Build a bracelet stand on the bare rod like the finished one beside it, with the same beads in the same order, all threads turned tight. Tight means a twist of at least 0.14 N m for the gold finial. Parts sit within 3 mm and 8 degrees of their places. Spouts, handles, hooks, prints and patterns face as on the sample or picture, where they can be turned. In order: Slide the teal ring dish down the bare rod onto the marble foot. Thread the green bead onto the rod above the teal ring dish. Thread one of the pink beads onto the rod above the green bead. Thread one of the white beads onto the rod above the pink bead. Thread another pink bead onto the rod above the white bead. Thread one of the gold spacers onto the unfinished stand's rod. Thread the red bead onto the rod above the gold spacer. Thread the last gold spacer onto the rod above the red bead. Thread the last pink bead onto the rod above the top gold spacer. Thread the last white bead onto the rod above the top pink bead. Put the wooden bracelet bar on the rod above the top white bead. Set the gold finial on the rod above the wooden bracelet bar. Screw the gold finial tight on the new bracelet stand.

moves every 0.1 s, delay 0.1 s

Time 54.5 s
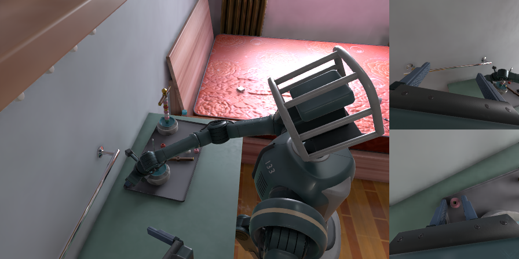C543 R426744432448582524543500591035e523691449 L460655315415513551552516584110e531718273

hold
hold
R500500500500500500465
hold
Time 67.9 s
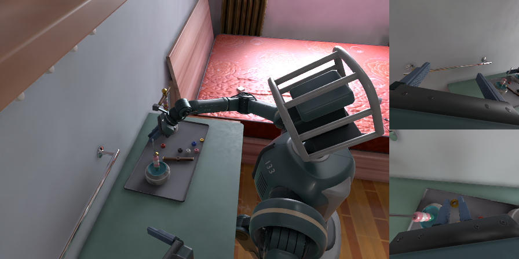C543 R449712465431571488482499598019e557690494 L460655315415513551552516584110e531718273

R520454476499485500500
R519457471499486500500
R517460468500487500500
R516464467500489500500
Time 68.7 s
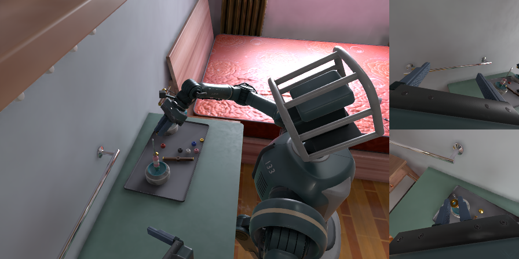C543 R461685443438571466452500588019e554679496 L460655315415513551552516584110e531718273

hold
hold
hold
R493501498
R488503496
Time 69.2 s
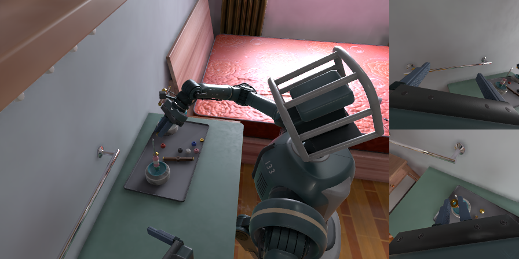C543 R461685442438571466452500588019e554679496 L460655315415513551552516584110e531718273

R485504494
R486503495
R491501496
hold
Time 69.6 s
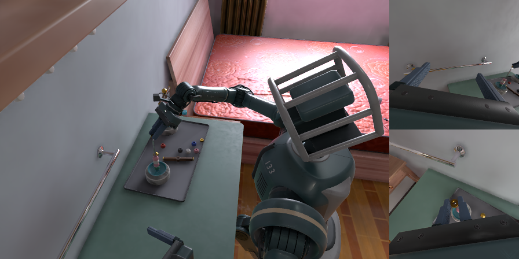C543 R455687440438571466452500588019e549679493 L460655315415513551552516584110e531718273

hold
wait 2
R500502500
R500503501
R500504501
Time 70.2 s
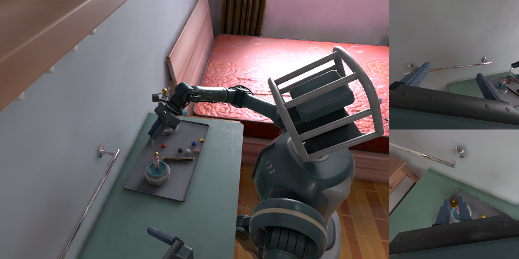C543 R455687440438571466452500588019e549679493 L460655315415513551552516584110e531718273

R500505500
R500505499
R500505500
R500506500
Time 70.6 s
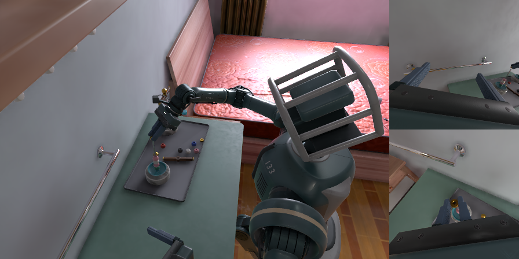C543 R455689440438571466452500588019e549680493 L460655315415513551552516584110e531718273

R500506500
R500505500
R500504501
hold
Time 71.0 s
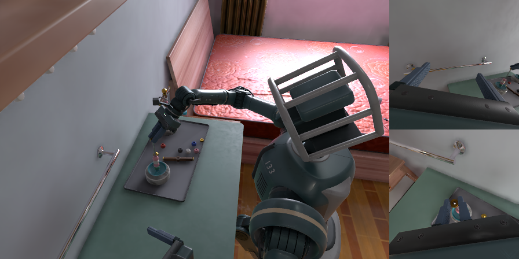C543 R455691440438571466452500588019e550681493 L460655315415513551552516584110e531718273

hold
hold
R501508500
R501519500
R500531500499500500500
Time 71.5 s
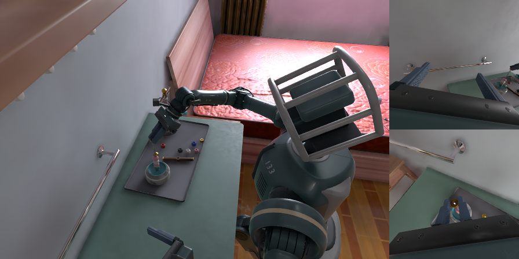C543 R455693440438571466452500588019e550682493 L460655315415513551552516584110e531718273

R500537500
R501538500
R501533500
R501524499
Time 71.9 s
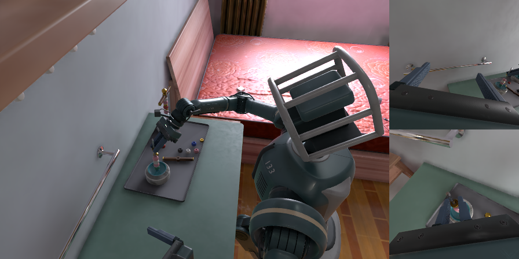C543 R455707440438570466452500588019e553689493 L460655315415513551552516584110e531718273

R500515500500499499516
R500507500
hold
hold
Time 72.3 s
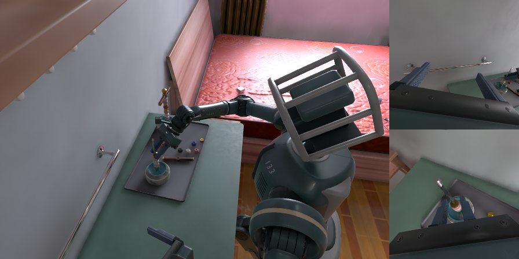C543 R455714440439571465451501587033e555692492 L460655315415513551552516584110e531718273

hold
hold
R506494503
R512489508500501500507
R516488516500502501500
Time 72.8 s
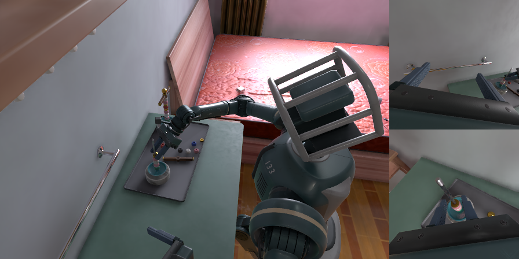C543 R456714440439571465451501587035e555691492 L460655315415513551552516584110e531718273

R515493523500502501500
R507508531499504502500
R499522537499506503500
R495530541499507503500
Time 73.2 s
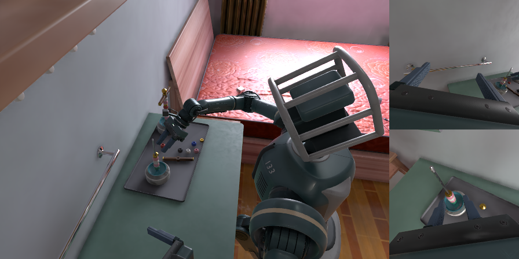C543 R461711449436570467454500589042e563690497 L460655315415513551552516584110e531718273

R494530541498507503500
R494530540498507503500
R494530541499508504500
R494530540499508504500
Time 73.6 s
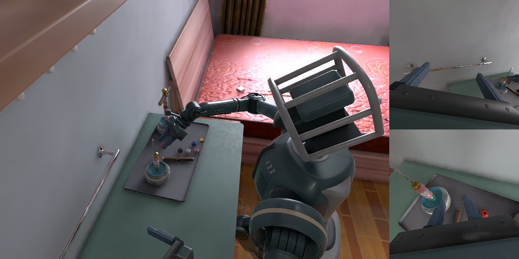C543 R459724466430566472463501593042e571694499 L460655315415513551552516584110e531718273

R495528538499507503500
R496522530499505502500
R497515521499504502500
R498508510
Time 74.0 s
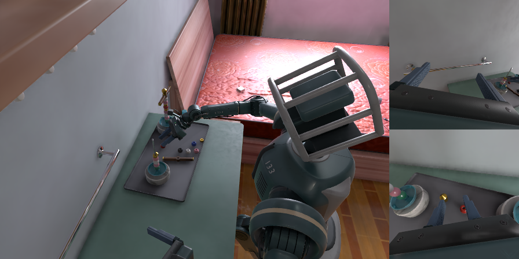C543 R457735482425563478473500596042e574697498 L460655315415513551552516584110e531718273

hold
R500500500
hold
R500501500
R500507502
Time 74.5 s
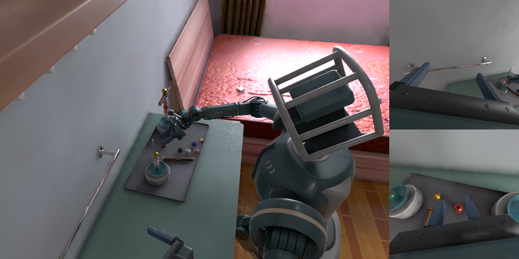C543 R457737485424561479474501597042e574698498 L460655315415513551552516584110e531718273

R500514503
R500517503
R500516502
R500514501
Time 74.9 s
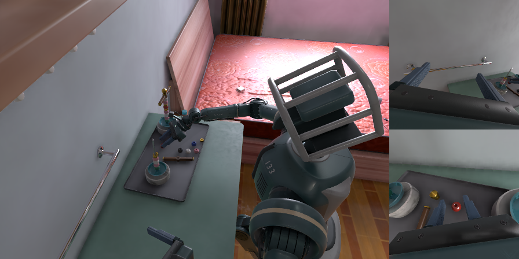C543 R457742486424562479474501597042e574700497 L460655315415513551552516584110e531718273

R501512500
R500508499
R500503500
hold
